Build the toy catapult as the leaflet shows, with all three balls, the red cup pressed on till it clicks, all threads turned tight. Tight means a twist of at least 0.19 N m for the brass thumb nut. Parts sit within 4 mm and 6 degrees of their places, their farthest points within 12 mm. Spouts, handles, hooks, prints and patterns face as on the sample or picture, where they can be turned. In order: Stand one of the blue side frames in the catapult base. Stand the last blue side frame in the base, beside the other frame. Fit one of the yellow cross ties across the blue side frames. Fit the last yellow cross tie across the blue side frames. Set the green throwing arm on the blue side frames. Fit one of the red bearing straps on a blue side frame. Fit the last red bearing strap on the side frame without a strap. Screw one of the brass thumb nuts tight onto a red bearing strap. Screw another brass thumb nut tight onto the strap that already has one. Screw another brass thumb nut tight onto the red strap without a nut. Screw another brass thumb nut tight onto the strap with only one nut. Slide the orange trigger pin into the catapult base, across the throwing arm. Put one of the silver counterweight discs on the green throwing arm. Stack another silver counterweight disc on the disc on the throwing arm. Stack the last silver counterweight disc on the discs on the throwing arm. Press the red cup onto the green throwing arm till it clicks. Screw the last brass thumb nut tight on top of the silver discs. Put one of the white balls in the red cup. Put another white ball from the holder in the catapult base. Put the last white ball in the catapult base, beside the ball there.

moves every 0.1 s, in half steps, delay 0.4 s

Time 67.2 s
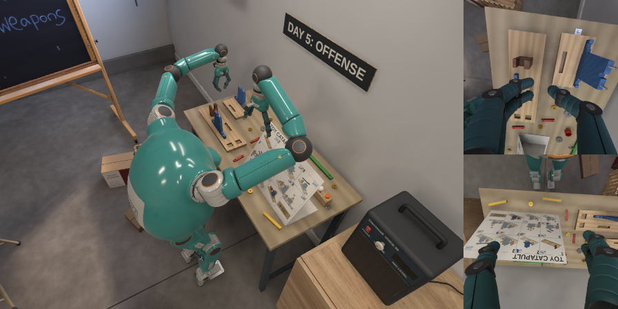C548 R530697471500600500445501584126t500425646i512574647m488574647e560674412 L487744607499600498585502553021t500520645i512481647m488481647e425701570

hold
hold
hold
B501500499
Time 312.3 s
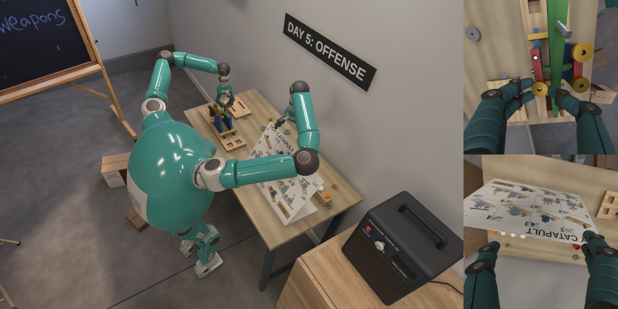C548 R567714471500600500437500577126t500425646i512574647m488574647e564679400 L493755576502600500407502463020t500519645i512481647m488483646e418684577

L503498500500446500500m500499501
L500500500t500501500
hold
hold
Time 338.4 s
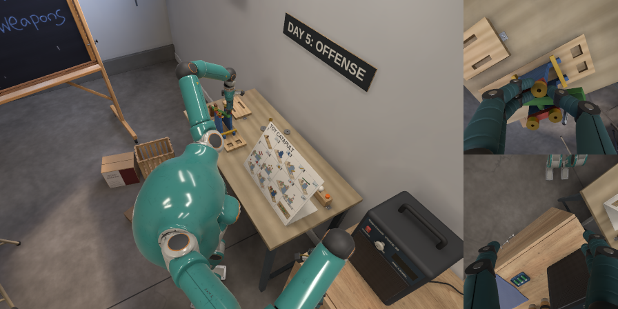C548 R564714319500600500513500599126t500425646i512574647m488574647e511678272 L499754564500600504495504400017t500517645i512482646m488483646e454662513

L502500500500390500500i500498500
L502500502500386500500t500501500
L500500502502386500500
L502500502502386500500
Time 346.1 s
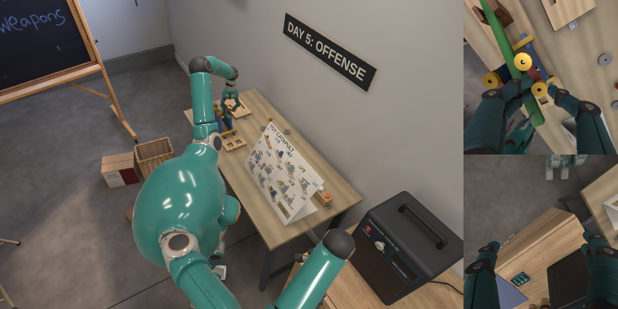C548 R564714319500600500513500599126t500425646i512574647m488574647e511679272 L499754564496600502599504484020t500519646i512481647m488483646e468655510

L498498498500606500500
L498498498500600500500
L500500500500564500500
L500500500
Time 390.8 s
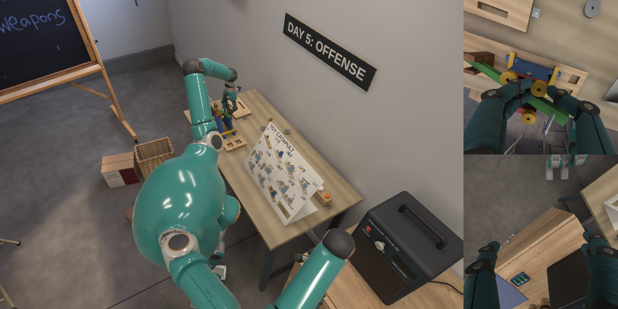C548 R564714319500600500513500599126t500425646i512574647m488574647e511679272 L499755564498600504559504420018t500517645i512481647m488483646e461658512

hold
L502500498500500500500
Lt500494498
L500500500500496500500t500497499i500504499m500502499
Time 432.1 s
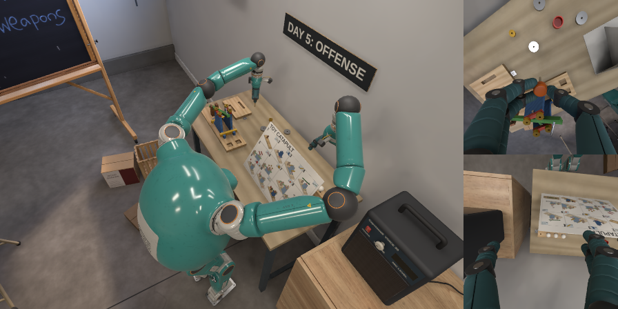C548 R590691421500600500440500580126t500425646i512574647m488574647e577663354 L529734566500600500495500400012t500516645i512487646m488488646e467695530

B502504557
B502504551
B502503544
B502502536
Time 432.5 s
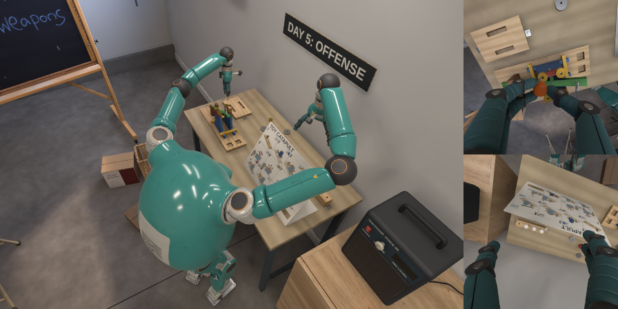C548 R582691451500600500424500565126t500425646i512574647m488574647e584663383 L491734579500600500517500401012t500516645i512487646m488488646e438695530

B502502528
B501501519
B500501511
hold
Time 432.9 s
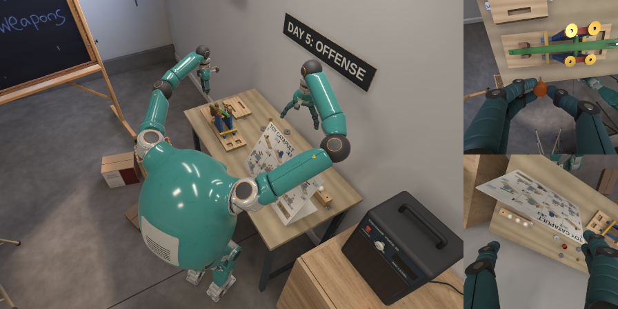C548 R572691471500600500415500552126t500425646i512574647m488574647e586663404 L463734583500600500532500405012t500516645i512487646m488488646e418695526

hold
hold
hold
hold
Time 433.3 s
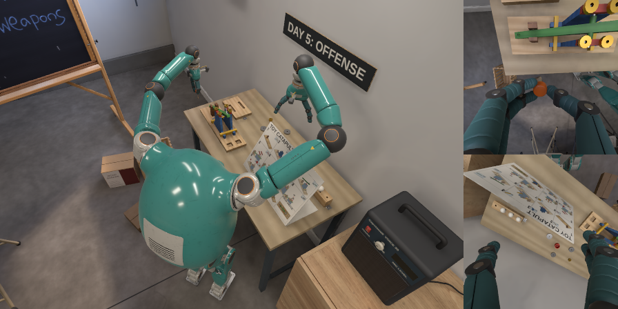C548 R568691478500600500412500547126t500425646i512574647m488574647e585663412 L451734584500600500538500408012t500516645i512487646m488488646e410695524

hold
L500502500500490500500
L501504502500480500500
L502506504500472500500
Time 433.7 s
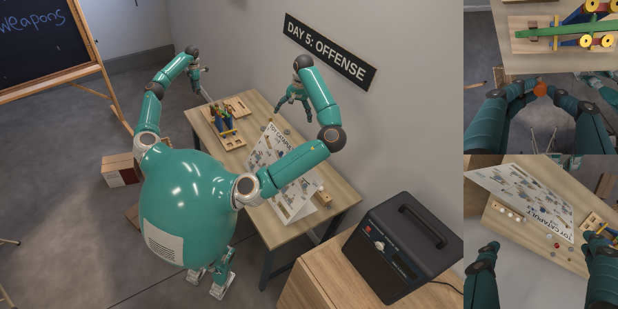C548 R568691478500600500412500547126t500425646i512574647m488574647e585663412 L451734583500600500538500408012t500516645i512487646m488488646e410695524

L502506504500466500500
L502508504502462499500
L500508504502462499500
L500506504499462498500
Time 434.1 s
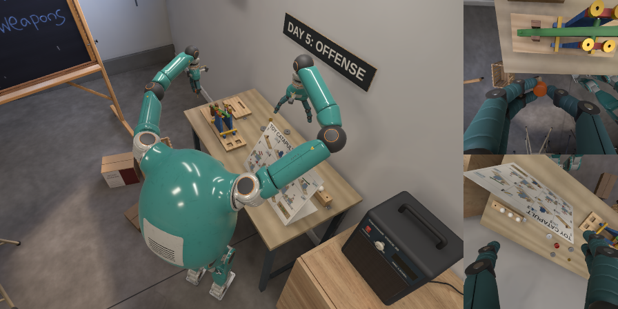C548 R568691478500600500412500547126t500425646i512574647m488574647e585663412 L451735584500600500547500412012t500516645i512487646m488488646e410696524

L502506504499462498500
L502508504500464500500
L502508504500464500500
L502506504500462500500
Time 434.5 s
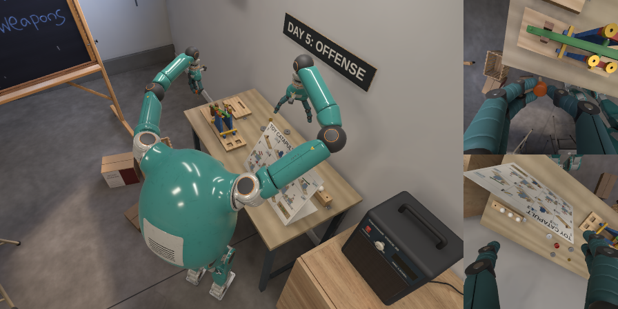C548 R568691478500600500412500547126t500425646i512574647m488574647e585663412 L451736585501600501570500428012t500516645i512487646m488488646e410696524

L502506504499462498500
L502508504501462497500
L502508504502464499500
L502506504500464500500
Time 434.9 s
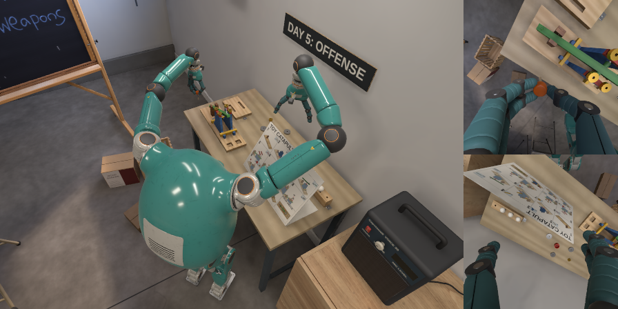C548 R568691478500600500412500547126t500425646i512574647m488574647e585663412 L452738585501600500587499451012t500516645i512487646m488488646e411697524

L502506504499462498500
L502506504499462498500
L499508503499464498500
L501508502499464498500
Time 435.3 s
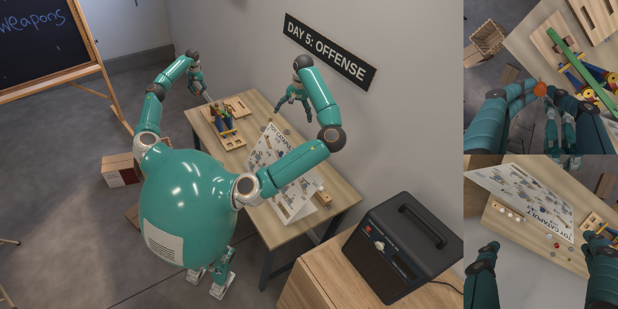C548 R568691478500600500412500547126t500425646i512574647m488574647e585663412 L452740586502600501597498477012t500516645i512487646m488488646e411698524

L502508504500462500500
L502506504500462500500
L502506504499464498500
L500506504499464498500
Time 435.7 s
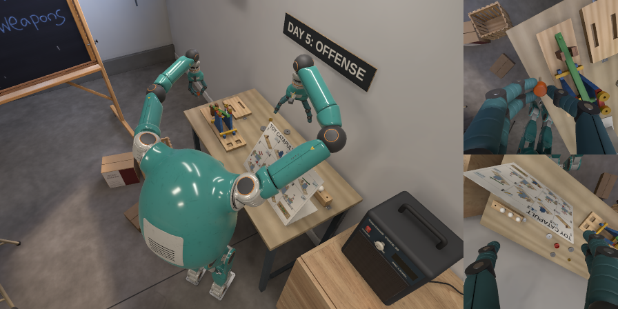C548 R568691478500600500412500547126t500425646i512574647m488574647e585663412 L452741587503600501600497505012t500516645i512487646m488488646e412699525

L502508504497462499500
L502508504499462498500
L502506504499464498500
L500506504499462498500
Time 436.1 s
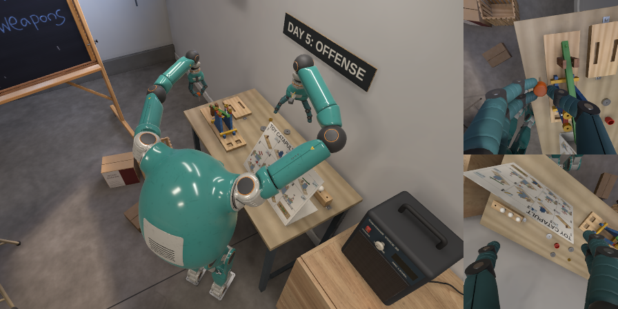C548 R568691478500600500412500547126t500425646i512574647m488574647e585663412 L453743588504600502594496533012t500516645i512487646m488488646e412700525

L502506504499462498500
L502508504500464500500
L502508504499464498500
L502508504499464498500
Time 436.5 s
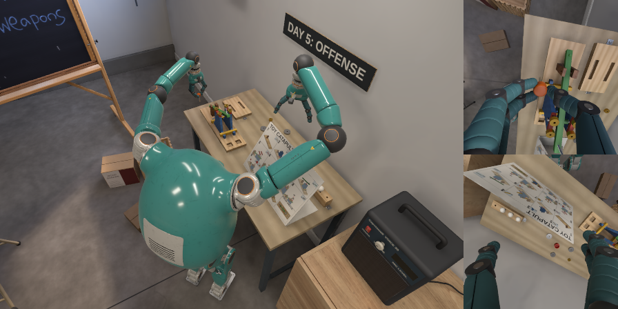C548 R568691478500600500412500547126t500425646i512574647m488574647e585663412 L453744589504600502581495558012t500516645i512487646m488488646e413700525

L502508504498462496500
L501510502499462494500
L499512503500464491500
L497514504503466487500
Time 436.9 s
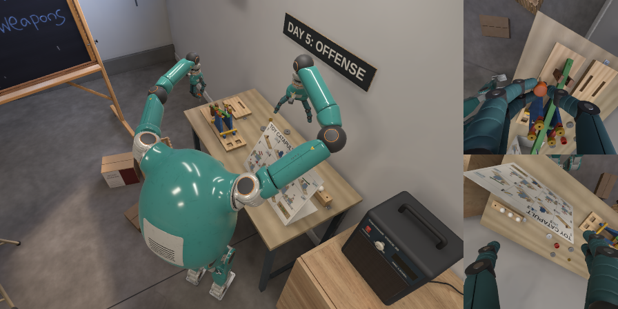C548 R568691478500600500412500547126t500425646i512574647m488574647e585663412 L453746589505600503562495578012t500516645i512487646m488488646e413701525

L496516502504468485500
L496518500504470480500
L496520500505474475500
L495522498508478471500
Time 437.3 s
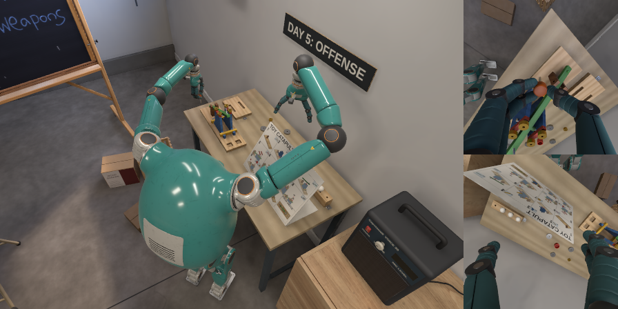C548 R568691478500600500412500547126t500425646i512574647m488574647e585663412 L454748590510599504538492592012t500516645i512487646m488488646e411703525

L495524498509482469500e427540481
L494526496510486466500e429544475
L492526497512490465500
L492524497513494464500
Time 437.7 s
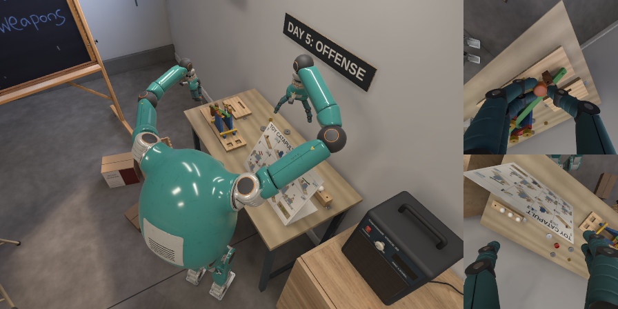C548 R568691478500600500412500547126t500425646i512574647m488574647e585663412 L453752590524596512515484598012t500516645i512487646m488488646e400708523

L493530495513498464500
L494526496516500465500
L492524497516500465500
L494526496516500465500
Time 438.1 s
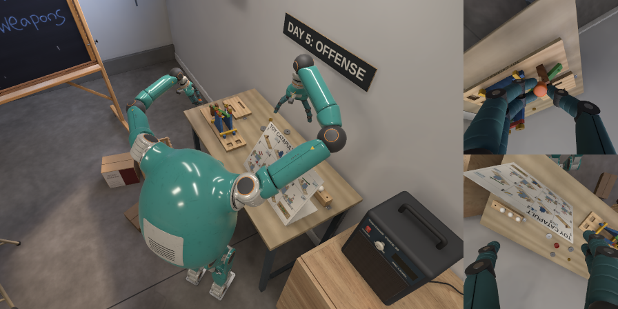C548 R568691478500600500412500547126t500425646i512574647m488574647e585662412 L452757590545586523501474597012t500516645i512487646m488488646e384716518

L494526496517500467500
L494528496517500467500
L494528496516500465500
L493528499516498465500
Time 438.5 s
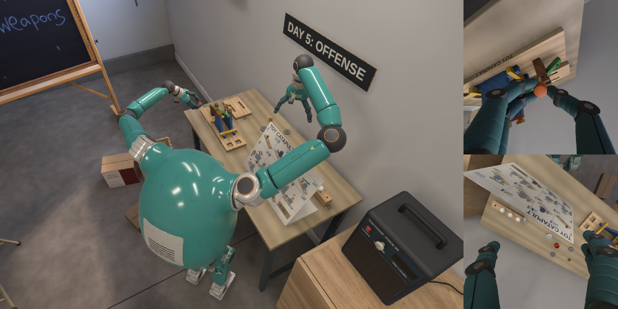C548 R568691478500600500412500547126t500425646i512574647m488574647e585663412 L451763590566569532492464593012t500516645i512487646m488488646e372725510

L493528499516498465500
L495526498517500467500
L494528496519500466500
L495528498519500466500
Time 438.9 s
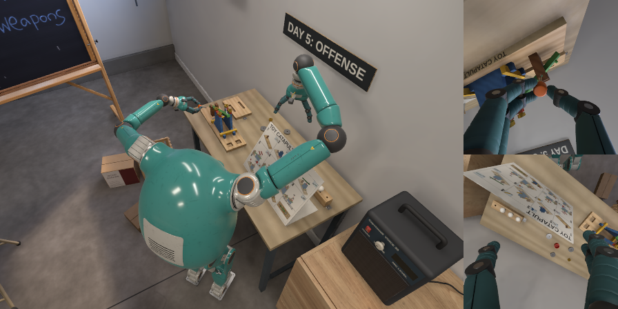C548 R568691478500600500412500547126t500425646i512574647m488574647e585663412 L450768589580546539482456588012t500516645i512487646m488488646e367738502

L497528499517498467500
L508520503512500476500
L517514507508500485500
L514504506505500493500
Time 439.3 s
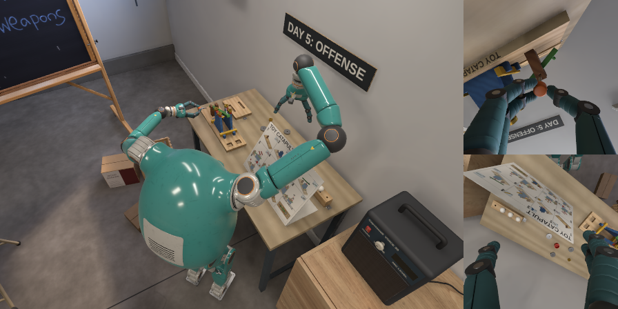C548 R568691478500600500412500547126t500425646i512574647m488574647e585663412 L449774589588519543470452582012t500516645i512487646m488488646e372756494

L505502502
hold
hold
L504500498502500499500
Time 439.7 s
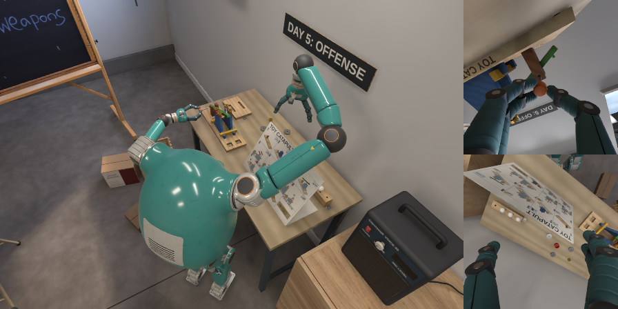C548 R568691478500600500412500547126t500425646i512574647m488574647e585663412 L451777590590501544462451578012t500516645i512487646m488488646e383766491

L505500497504502496500
hold
L504500500
L511500504
L514500506
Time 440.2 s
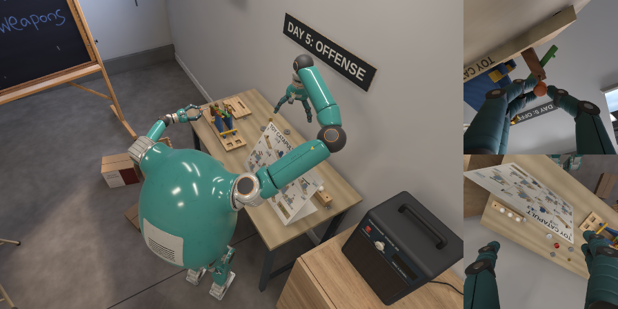C548 R568691478500600500412500547126t500425646i512574647m488574647e585663412 L451777590590500544462450578012t500516645i512487646m488488646e385767491

L517500507
L518500509
L518500509
L515500508
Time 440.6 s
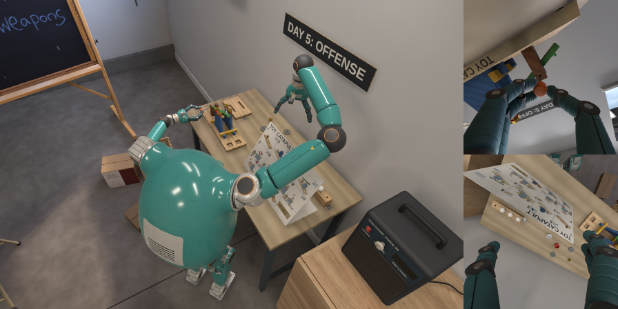C548 R568691478500600500412500547126t500425646i512574647m488574647e585663412 L453777590590498543461450577012t500516645i512487646m488488646e386767491

L515500508i500510496m500504499
L518500509
L518500509
L517500507
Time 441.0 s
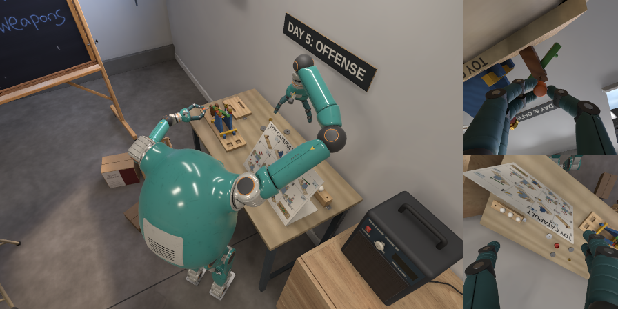C548 R568691478500600500412500547126t500425646i512574647m488574647e585663412 L457777591590497543461450577012t500516645i512487646m488488646e389767493

L517500507
L518500509
L516500510
L514500506
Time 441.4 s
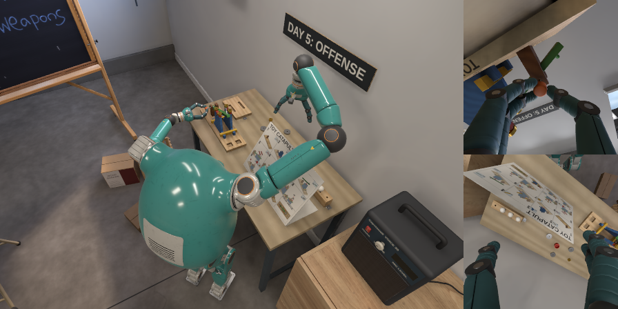C548 R568691478500600500412500547126t500425646i512574647m488574647e585663412 L460777593590498543462450577012t500516645i512487646m488488646e392766496

L508500503
hold
L501500502
hold
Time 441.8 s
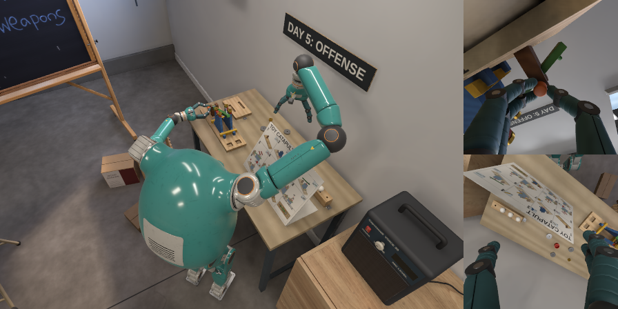C548 R568691478500600500412500547126t500425646i512574647m488574647e585663412 L464777595590498543462450577012t500516645i512487646m488488646e396765498

Lt500494498i500507497m500503499
Lt500498499i500502499m500501499
Lt500501500i500499500m500499500
Lt500502500i500498500m500498500
Lt500503500i500496500m500496500
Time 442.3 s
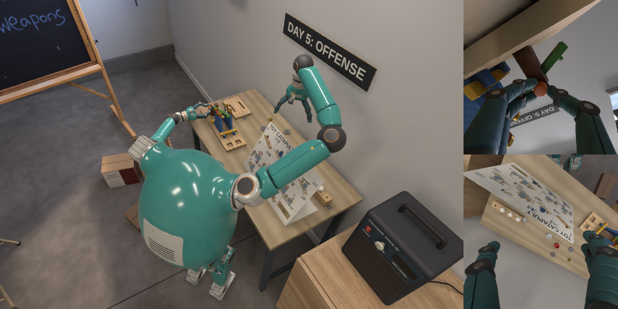C548 R568691478500600500412500547126t500425646i512574647m488574647e585663412 L465777595590498543462450577012t500516645i512487646m488488646e396765498

Lt500503500m500496500
Li500496501
Lt500499500
Li500496501
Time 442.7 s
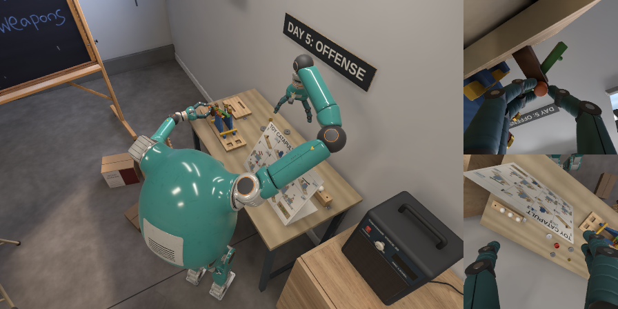C548 R568691478500600500412500547126t500425646i512574647m488574647e585663412 L465777595590498543462450577016t500519645i512486646m488487646e396765498

hold
hold
hold
Li500497501
